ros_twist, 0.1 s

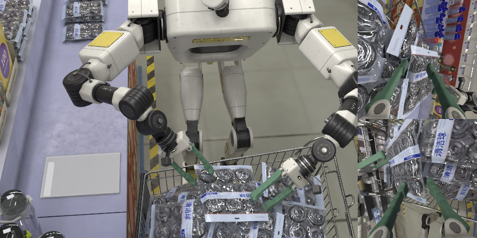R 716 -124 299, 21 59 -78, 9 -80 -59, 56. L 828 54 282, 33 -80 -50, 0 -53 85, 56. Camera 1904 -238 1664, -73 3 -68, 6 100 -2

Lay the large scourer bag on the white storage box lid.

right_twist: {linear: {x: 0.006, y: 0.026, z: -0.013}, angular: {x: 0.00, y: 0.00, z: 0.00}}
right_gripper: {position: 0.056}
left_twist: {linear: {x: 0.003, y: -0.029, z: -0.005}, angular: {x: 0.00, y: 0.00, z: 0.00}}
left_gripper: {position: 0.056}
